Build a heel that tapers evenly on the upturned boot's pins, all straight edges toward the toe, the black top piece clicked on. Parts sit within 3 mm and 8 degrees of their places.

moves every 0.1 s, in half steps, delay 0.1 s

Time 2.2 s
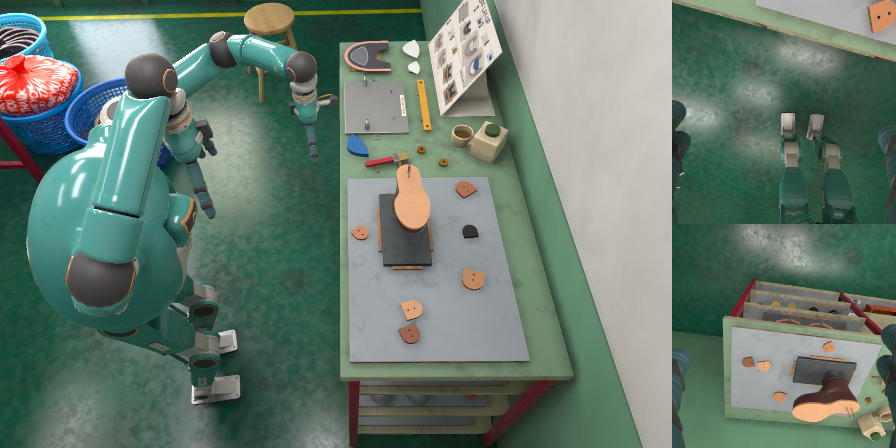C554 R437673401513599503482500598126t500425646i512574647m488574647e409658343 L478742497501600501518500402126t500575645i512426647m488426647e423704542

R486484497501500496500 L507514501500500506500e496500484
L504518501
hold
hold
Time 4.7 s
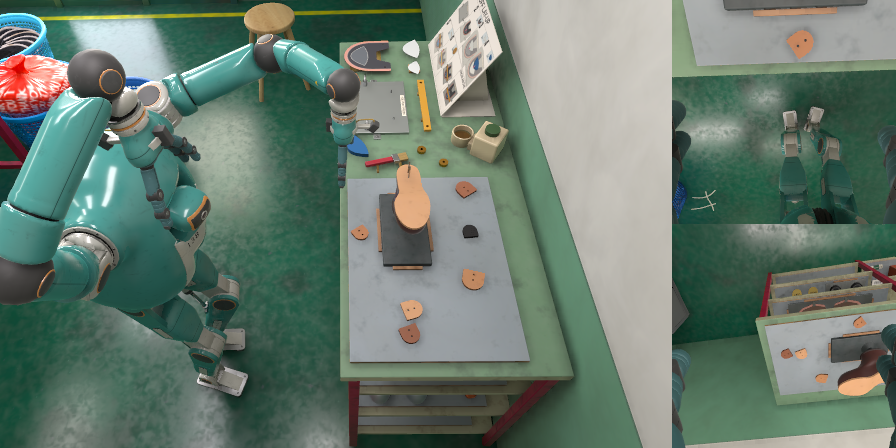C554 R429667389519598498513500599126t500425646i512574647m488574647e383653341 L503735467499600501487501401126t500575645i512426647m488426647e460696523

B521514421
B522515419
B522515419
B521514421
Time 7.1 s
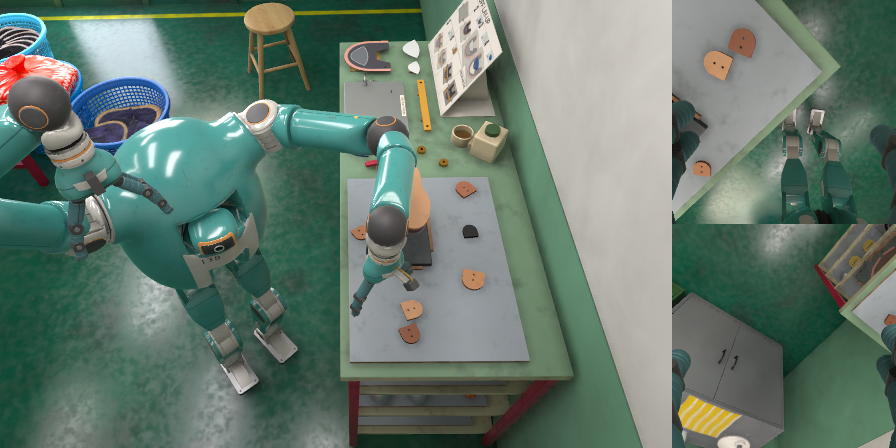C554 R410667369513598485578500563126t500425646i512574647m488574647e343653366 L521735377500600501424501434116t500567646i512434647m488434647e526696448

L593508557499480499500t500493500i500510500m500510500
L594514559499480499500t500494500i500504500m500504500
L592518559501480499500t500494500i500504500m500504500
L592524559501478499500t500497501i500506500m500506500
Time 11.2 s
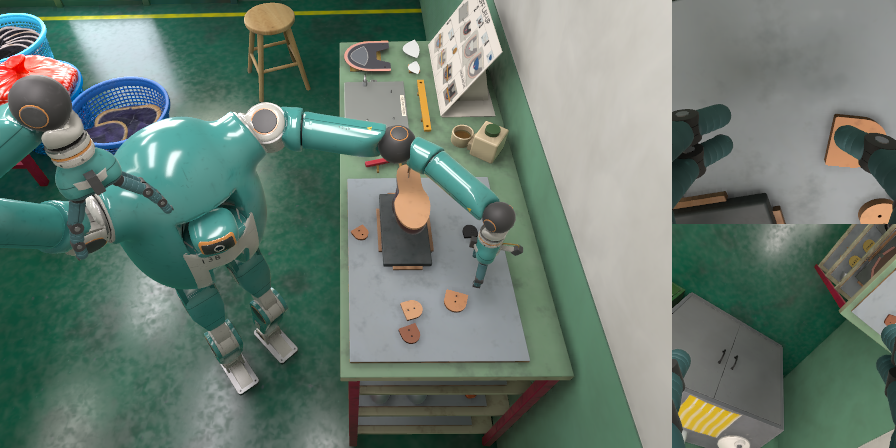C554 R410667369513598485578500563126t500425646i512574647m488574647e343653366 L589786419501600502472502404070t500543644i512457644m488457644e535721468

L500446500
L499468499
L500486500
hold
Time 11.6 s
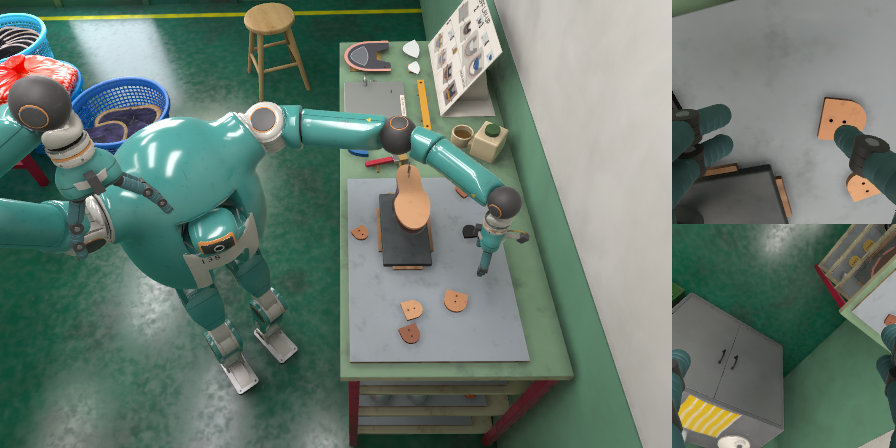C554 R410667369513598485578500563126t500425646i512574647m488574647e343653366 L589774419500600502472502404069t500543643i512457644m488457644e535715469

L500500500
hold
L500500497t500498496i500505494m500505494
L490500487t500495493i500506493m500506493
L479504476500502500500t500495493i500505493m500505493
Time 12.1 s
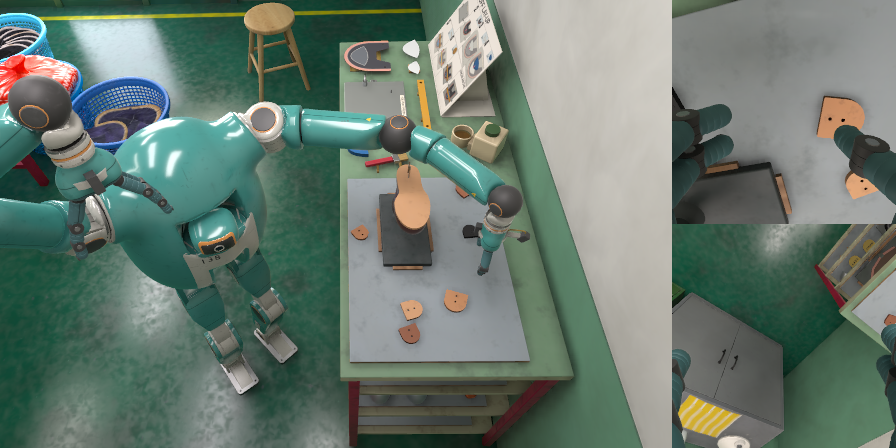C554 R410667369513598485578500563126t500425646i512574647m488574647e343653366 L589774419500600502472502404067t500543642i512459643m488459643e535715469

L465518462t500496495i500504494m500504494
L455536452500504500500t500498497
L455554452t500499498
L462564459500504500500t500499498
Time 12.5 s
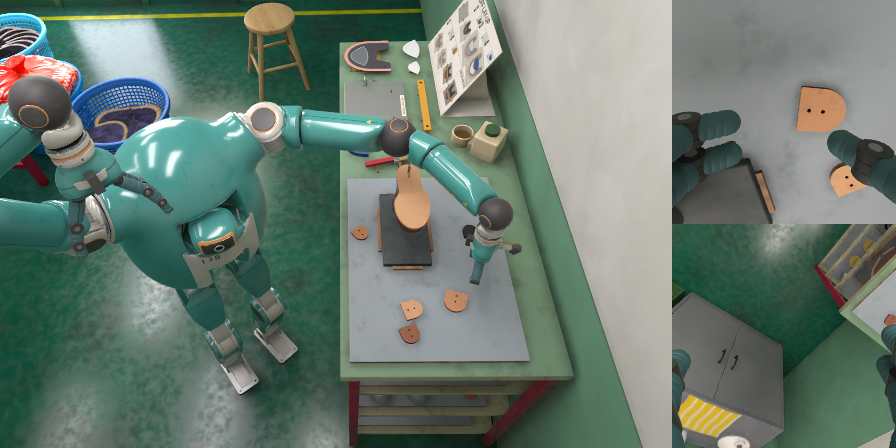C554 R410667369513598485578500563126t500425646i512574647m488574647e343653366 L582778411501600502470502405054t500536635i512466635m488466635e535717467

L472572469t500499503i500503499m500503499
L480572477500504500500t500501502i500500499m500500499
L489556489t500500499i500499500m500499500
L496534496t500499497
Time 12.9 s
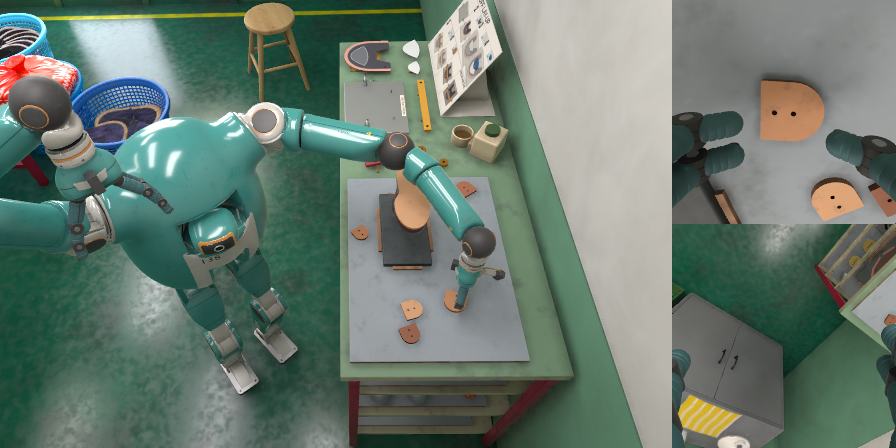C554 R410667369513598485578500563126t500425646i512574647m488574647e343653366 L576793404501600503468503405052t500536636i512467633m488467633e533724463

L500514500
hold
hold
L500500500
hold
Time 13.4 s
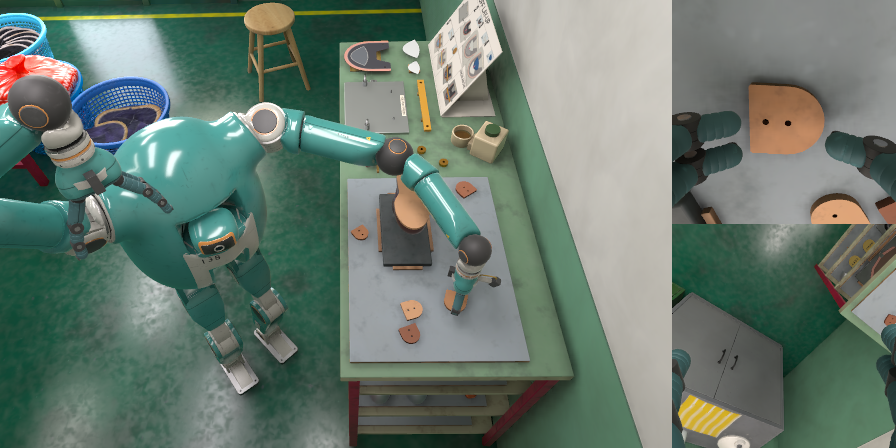C554 R410667369513598485578500563126t500425646i512574647m488574647e343653366 L575797403501600502467503406052t500535633i512466634m488466634e533726462

hold
Le500490500
Le500482497
Le501478496
Le500476494
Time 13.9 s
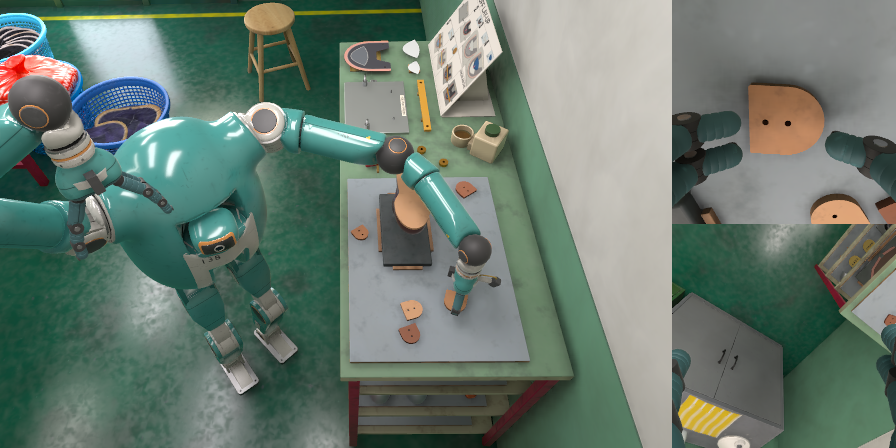C554 R410667369513598485578500563126t500425646i512574647m488574647e343653366 L575798403501600502467502406052t500535633i512466634m488466634e533724462

L500500500e499476493
Le499474493
Le499476490
hold
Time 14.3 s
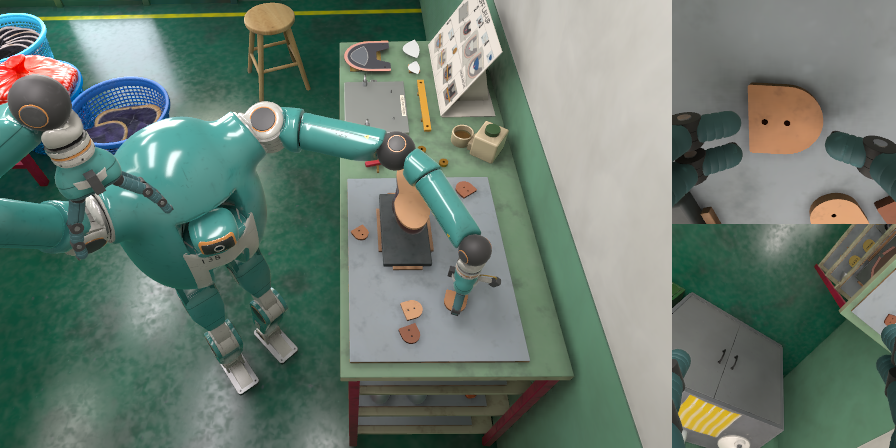C554 R410667369513598485578500563126t500425646i512574647m488574647e343653366 L575797403501600502468502405052t500535633i512466634m488466634e533719460

Le499488496
hold
hold
hold
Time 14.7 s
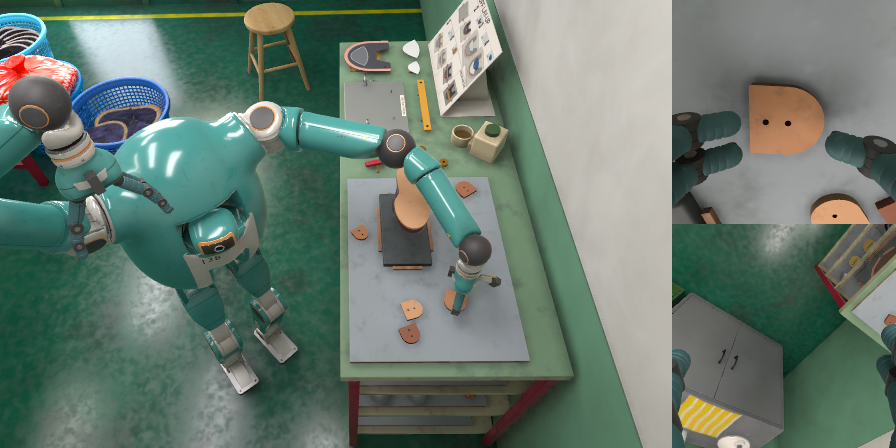C554 R410667369512598485578500563126t500425646i512574647m488574647e343653366 L575797403501600502468502405052t500535633i512466634m488466634e533716459

L500502500
L499506499
L499510499
L499512499
L499510499499500499500
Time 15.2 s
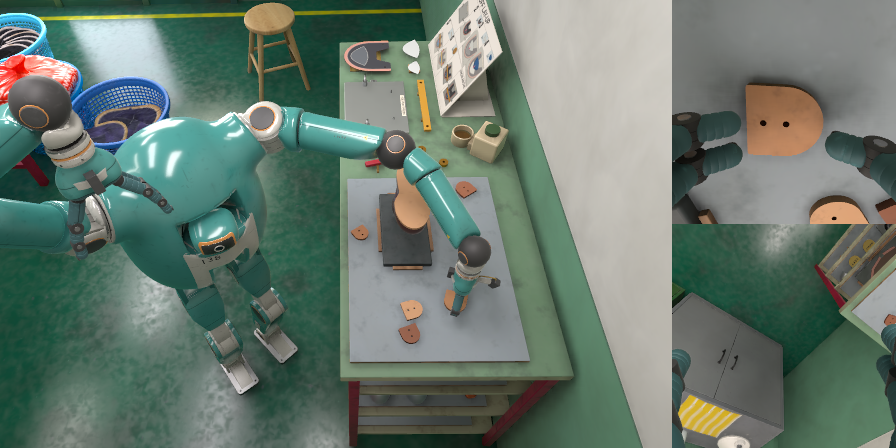C554 R410667369513598485578500563126t500425646i512574647m488574647e343653366 L575799403500600502468502405052t500535633i512466634m488466634e533717459

L499510499
L500510500
L500508500
L500508500
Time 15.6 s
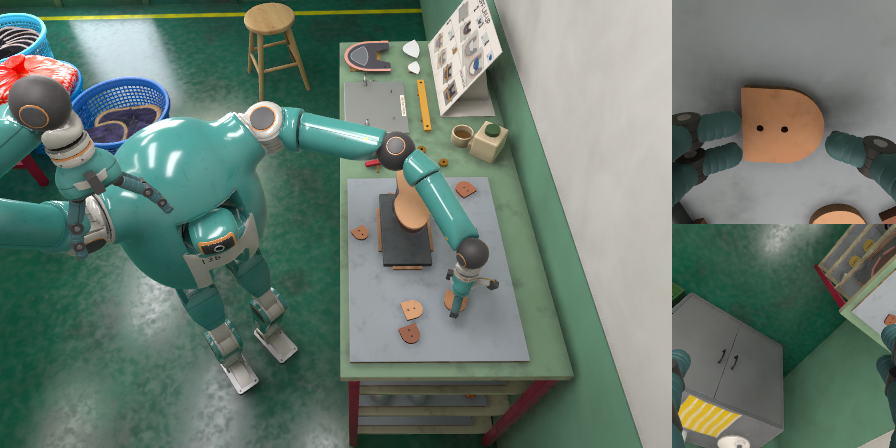C554 R410667369513598485578500563126t500425646i512574647m488574647e343653366 L575801403501600502468502405052t500535633i512466634m488466634e533718459

L500508500
L500506500
L500506500
L500506500
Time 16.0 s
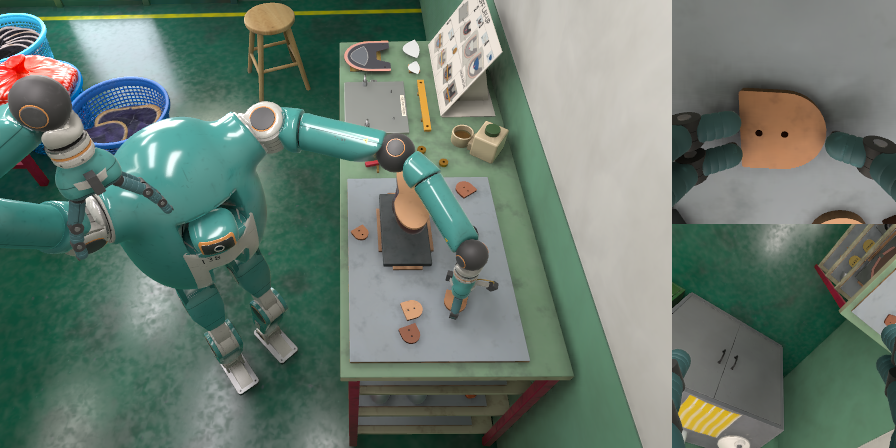C554 R410667369513598485578500563126t500425646i512574647m488574647e343653366 L575802403501600502468502405052t500535633i512466634m488466634e533719458

L500506500
L499506499
L499506499
L500500500
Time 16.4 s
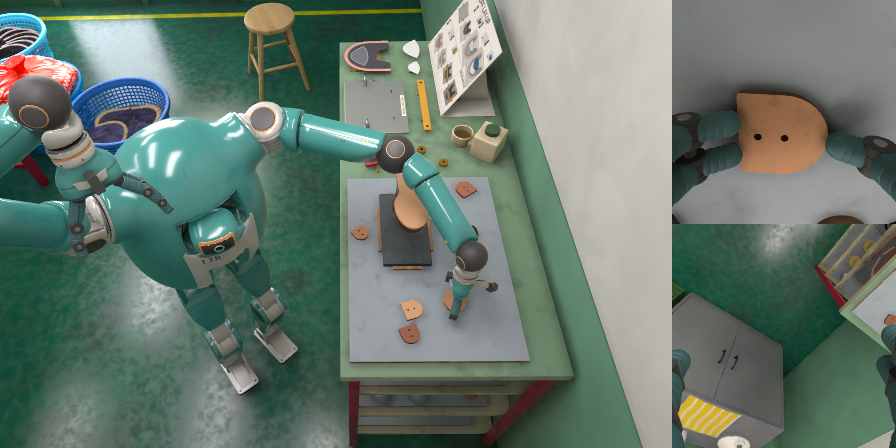C554 R410667369513598485578500563126t500425646i512574647m488574647e343653366 L575804403501600502468502405053t500535633i512466634m488466634e533720458

hold
hold
Lm500501500
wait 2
Lt500500499i500501499m500501499
L500502500t500495497i500505497
hold
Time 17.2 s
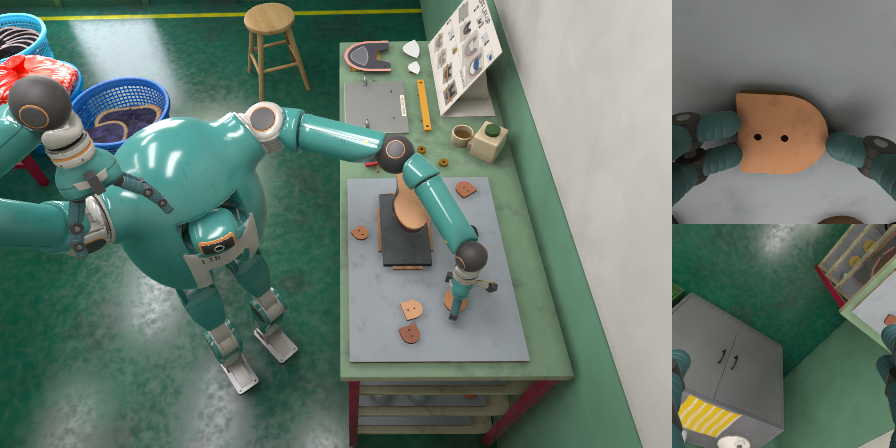C554 R410667369513598485578500563126t500425646i512574647m488574647e343653366 L575804403501600502468502405052t500535632i512466633m488466633e533720458

Lt500499500i500499500
L500500500t500498500i500503499m500504499
hold
Lt500497499i500504499
Lt500496499
Lt500495499i500504499m500504499
Lt500494499i500505499
hold
L500498500t500493498i500506498m500505498
L500492500
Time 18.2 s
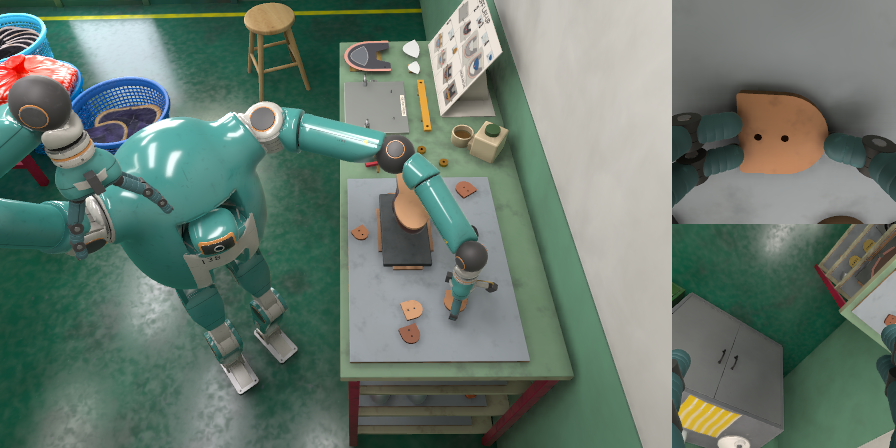C554 R410667369513598485578500563126t500425646i512574647m488574647e343653366 L575804403501600502468502405050t500534632i512467632m488467632e533720458

L500484500500498500500t500492497i500507498m500506498
L500468500499488501500
L500452500499476501500t500491497i500508498m500507498
L501436501500458500500
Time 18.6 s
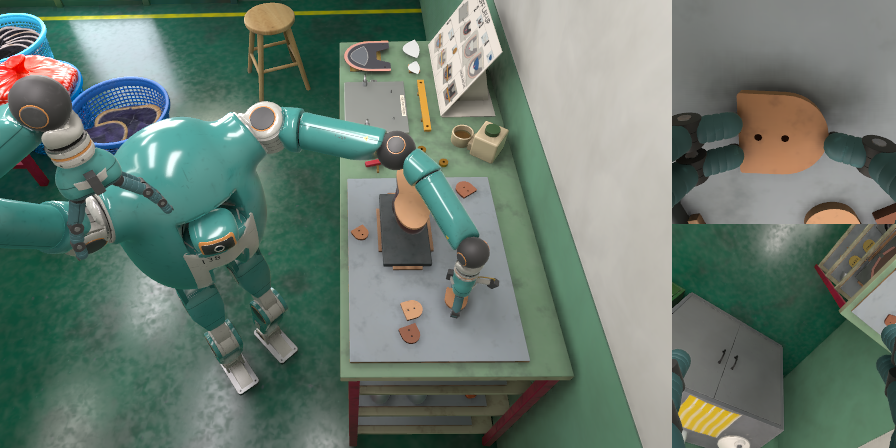C554 R410667369513598485578500563126t500425646i512574647m488574647e343653366 L575799403501600501474501404050t500534632i512467632m488467632e533718459

L500426503501442501500t500489496i500509498m500508498
L501420504501434501500
L499420504500432500500t500488495i500510497m500509497
L499422507500432500500
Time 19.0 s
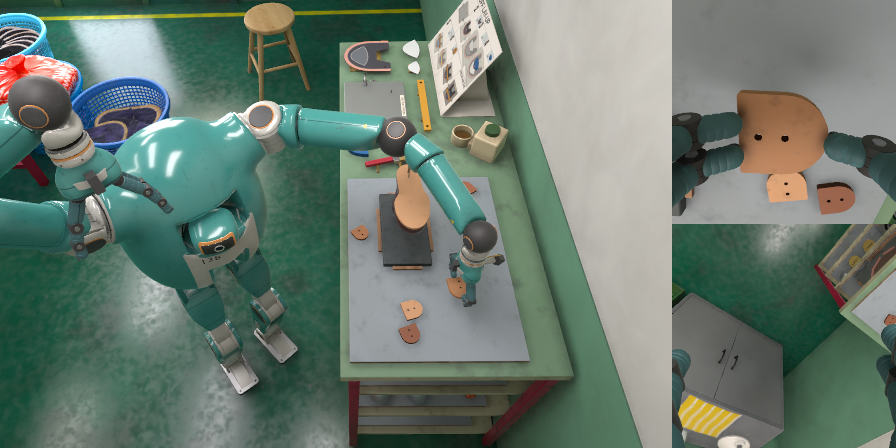C554 R410667369513598485578500563126t500425646i512574647m488574647e343653366 L575782403500600502517502401050t500534632i512467632m488467632e533709461

L499422510500434500500
L499422513500434500500t500486495i500511497m500511497
L497422517499434501500
L496424524499434501500
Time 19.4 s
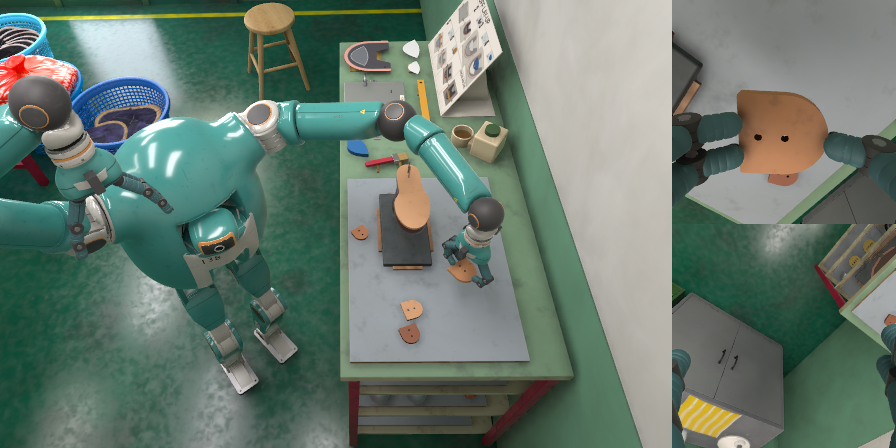C554 R410667369512598485578500563126t500425646i512574647m488574647e343653366 L574765406499600501563502422050t500534632i512467632m488467632e533700465

L494428531501434501500e493456530
L491434540501432501500
L488438545500432500500
L488446557500434500500
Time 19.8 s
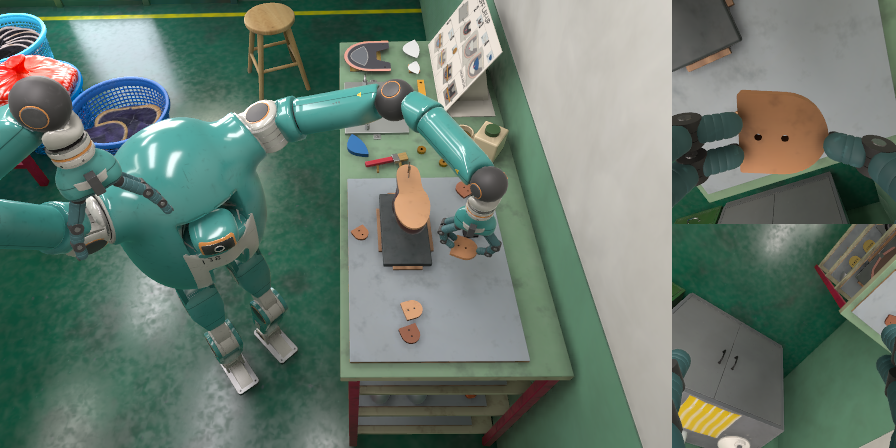C554 R410667369512598485578500563126t500425646i512574647m488574647e343653366 L572750413498600501593502463050t500534632i512467632m488467632e531691473

L488456565499434501500
L485468571499434501500
L484476572500434500500
L484482575501432501500
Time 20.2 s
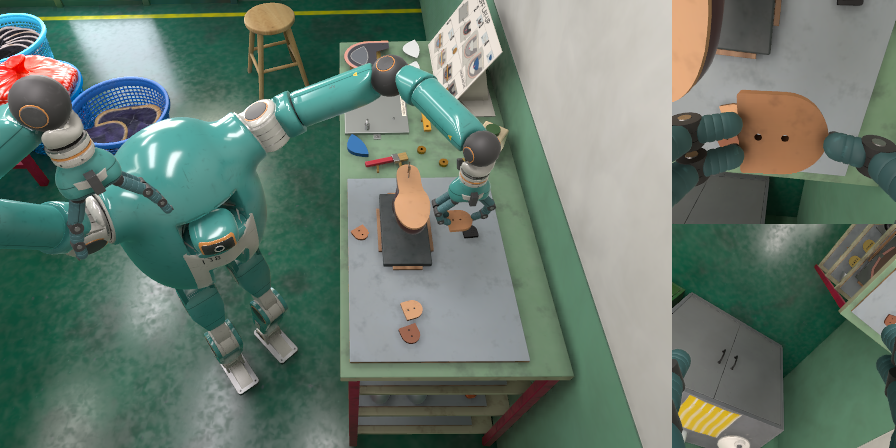C554 R410667369513598485578500563126t500425646i512574647m488574647e343653366 L569740430499600499598502518050t500534632i512467632m488467632e529686492

L484488578500432503500
L484494578499434501500
L484496578500434500500
L483498576500434500500
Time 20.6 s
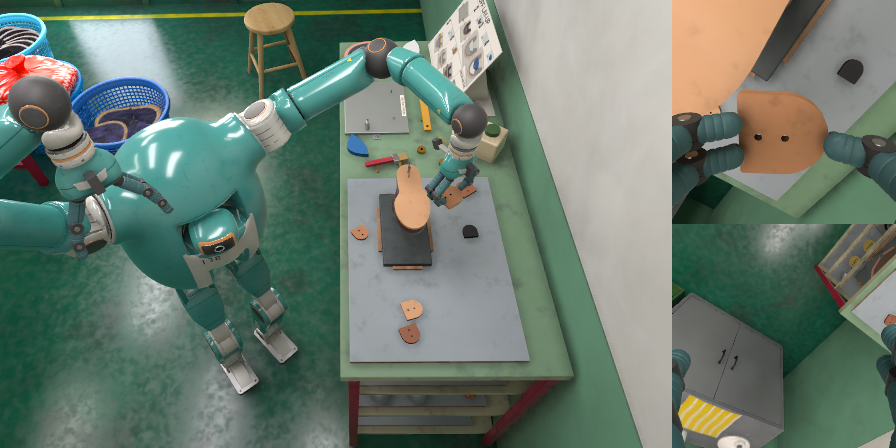C554 R410667369513598485578500563126t500425646i512574647m488574647e343653366 L565739445498600498581502559050t500534632i512467632m488467632e526687505

L481500578499434501500
L483502579500434503500
L484504578501434501500
L484506575500434500500
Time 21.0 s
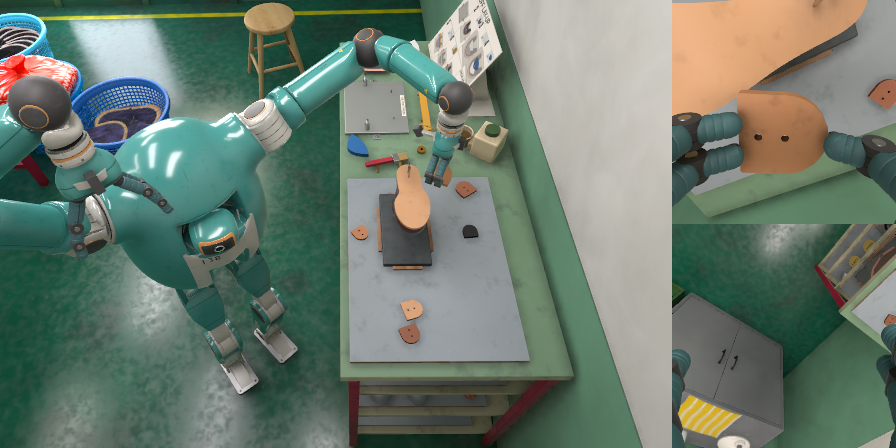C554 R410667369513598485578500563126t500425646i512574647m488574647e343653366 L561739462499600498542503590050t500534632i512467632m488467632e519690521

L484504569500440500500
L488502551501456501500
L494502531501472501500
L497502514500486500500
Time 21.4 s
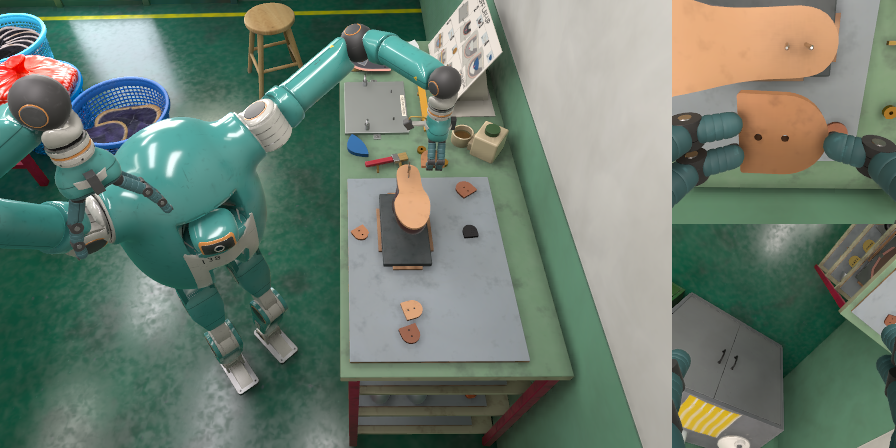C554 R410667369513598485578500563126t500425646i512574647m488574647e343653366 L558740475500600498505502600050t500534632i512467632m488467632e512694532

hold
hold
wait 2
L480502506e493514513
L460504511500502500500
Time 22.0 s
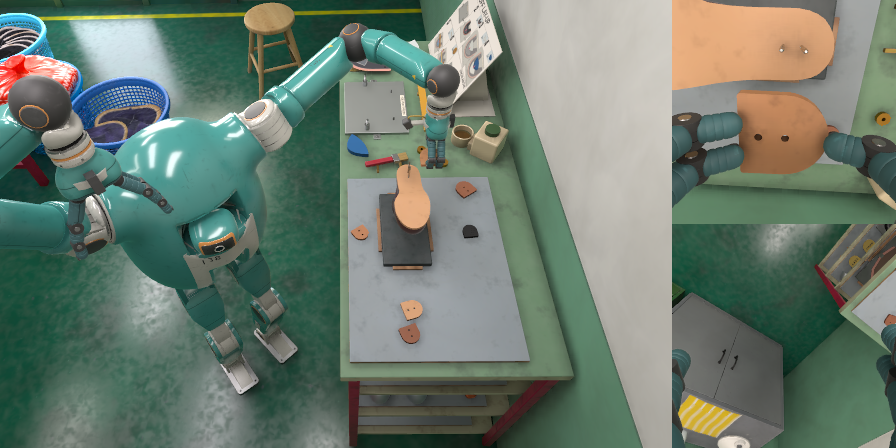C554 R410667369513598485578500563126t500425646i512574647m488574647e343653366 L557740476500600498501502600050t500534632i512467632m488467632e510696534

L449510514
L449516514
L463518508500502500500
L479518504t500486493m500510497
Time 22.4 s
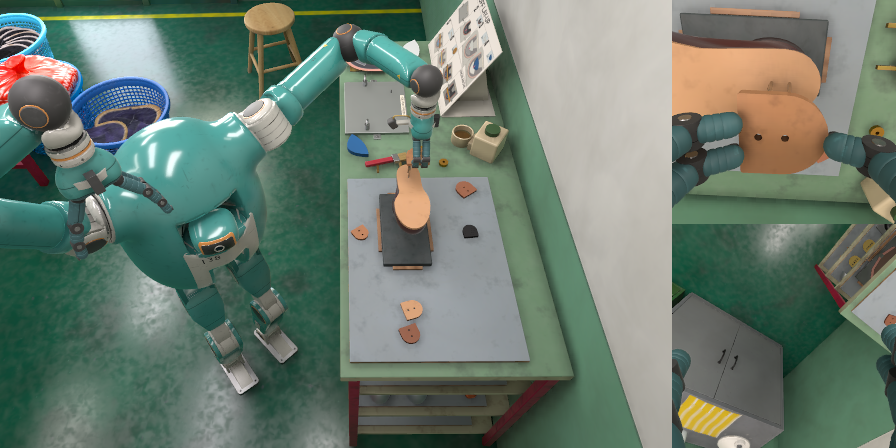C554 R410667369513598485578500563126t500425646i512574647m488574647e343653366 L548742478500600498502502600050t500534632i512467632m488467632e506699539

L490512501
hold
hold
L500500500
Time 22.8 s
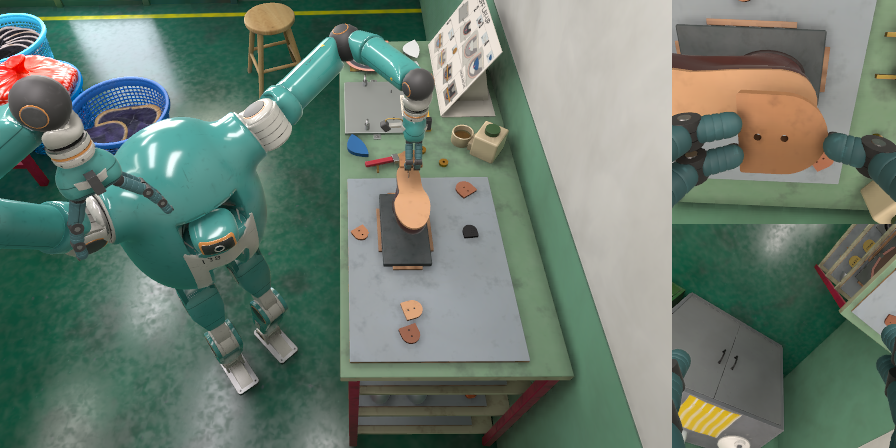C554 R410667369513598485578500563126t500425646i512574647m488574647e343653366 L545745479500600498503502600050t500533631i512467632m488467633e504700541

hold
L500502500
L500506500499498501500
L500508500
L501510501
L500510500
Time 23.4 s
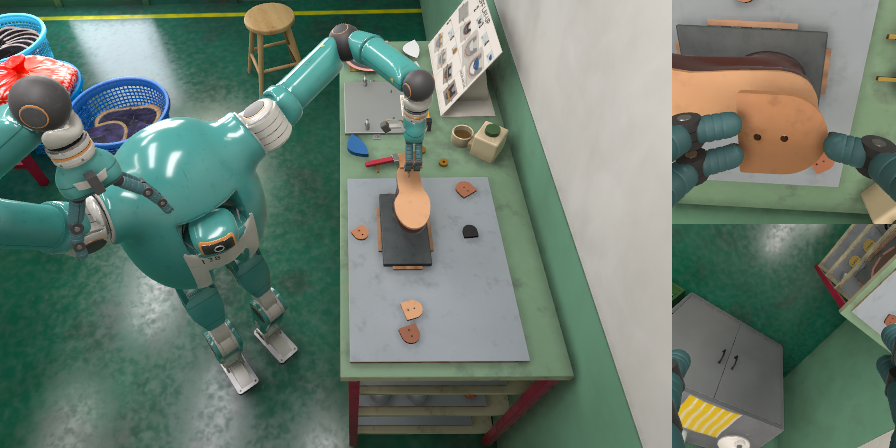C554 R410667369513598485578500563126t500425646i512574647m488574647e343653366 L545746479500600497502503600050t500533631i512467632m488467633e504700541

L500512500
L500512500
L500512500
L500510500
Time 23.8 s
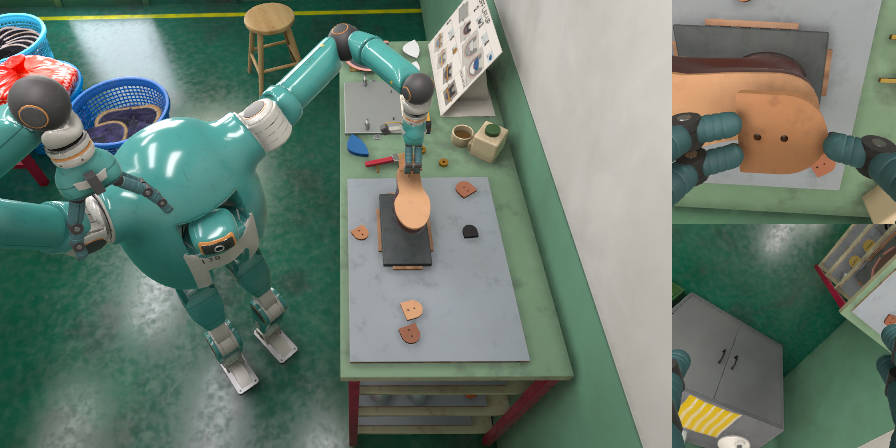C554 R410667369513598485578500563126t500425646i512574647m488574647e343653366 L545749479500600497502503600050t500533631i512467632m488467633e504700541

L500510500
L500510500
L500512500
L500512500
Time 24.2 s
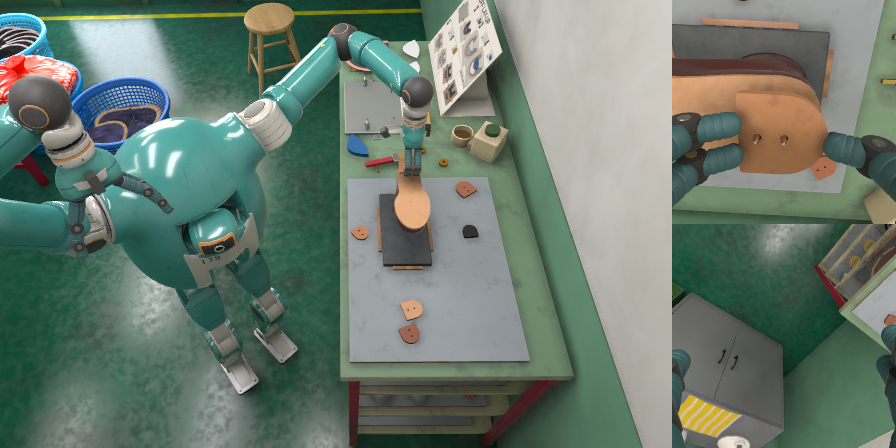C554 R410667369513598485578500563126t500425646i512574647m488574647e343653366 L545751479500600497502503600050t500533631i512467632m488467633e504700541

L500510500e501508501
L500510500
L500510500
L500512500
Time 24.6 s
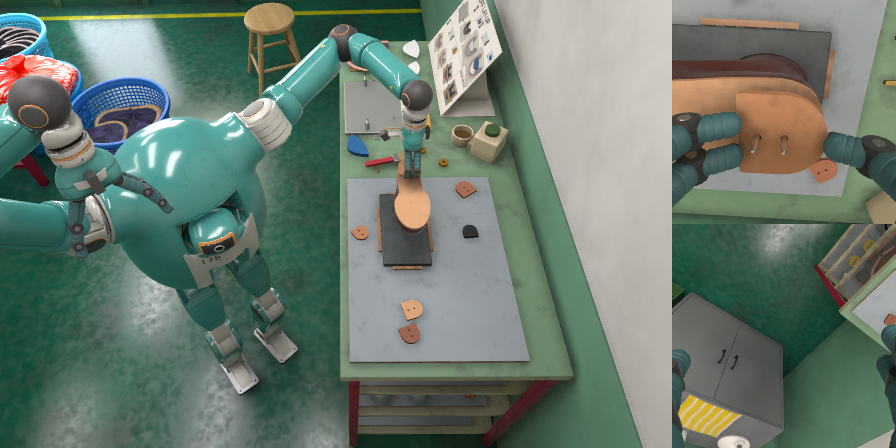C554 R410667369513598485578500563126t500425646i512574647m488574647e343653366 L545754479500600497502503600050t500533631i512467632m488467633e504701542

L500510500
L500510500
L500512500
L500512500
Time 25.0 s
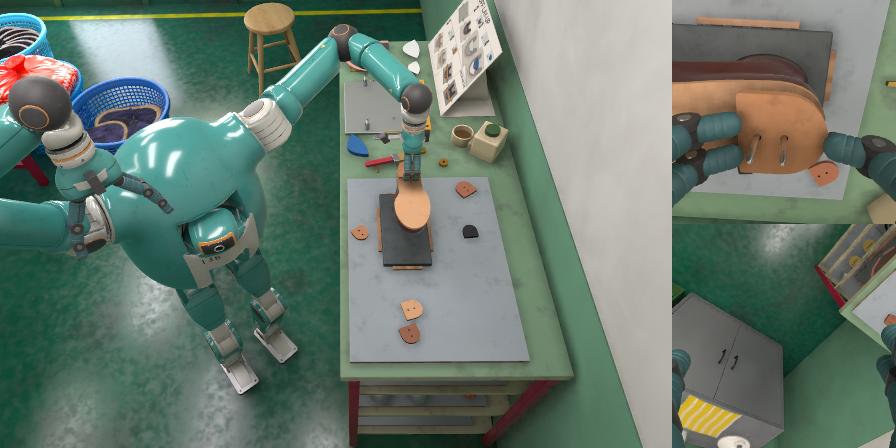C554 R410667369513598485578500563126t500425646i512574647m488574647e343653366 L545756479500600497502503600050t500533631i512467632m488467633e503701542

L500510500
L500506500
hold
hold
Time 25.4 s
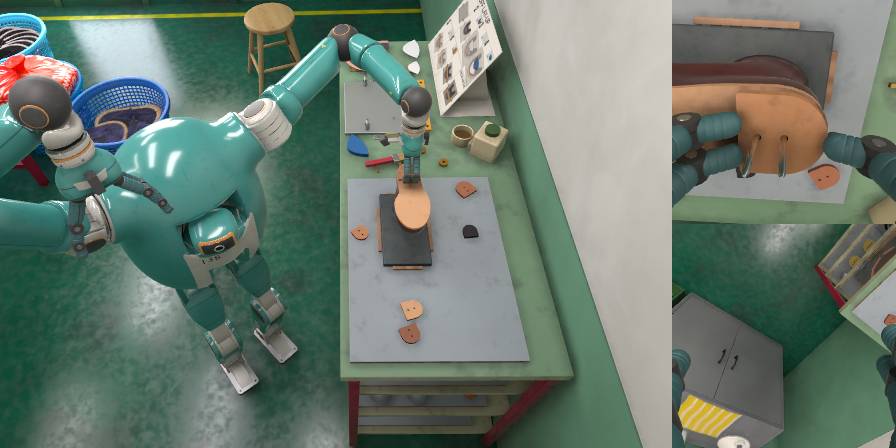C554 R410667369513598485578500563126t500425646i512574647m488574647e343653366 L545758479500600497502503600050t500533631i512466632m488467633e503701542

Lt500493498i500506499m500506499
Lt500500501i500501500m500501500
Lt500502502i500498502m500498502
Lt500502502i500497503m500497503
Lm500498503
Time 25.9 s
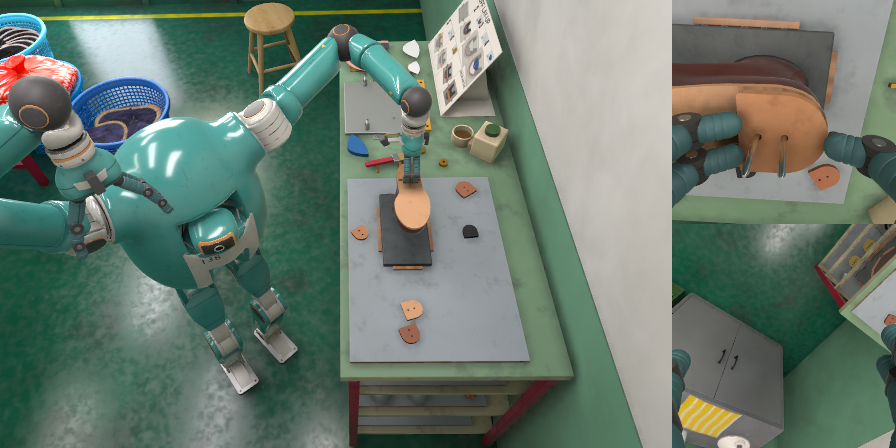C554 R410667369513598485578500563126t500425646i512574647m488574647e343653366 L545758479500600497502503600053t500535633i512465634m488465634e503701542

Li500499502
L500490500
L500472500
L507446501500498500500t500501501
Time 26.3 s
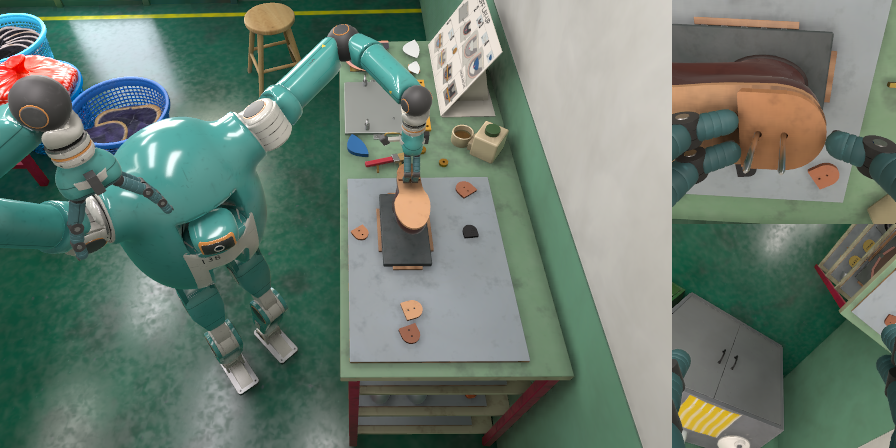C554 R410667369513598485578500563126t500425646i512574647m488574647e343653366 L545756479500600497502503600055t500535634i512464636m488464636e503701542

L517422506501494499500
L540434514503490500500t500499499i500501500e516492485
L571476526501484501500t500496498i500503500m500502500e520494480
L590516534500480500500t500499498i500503497m500502497
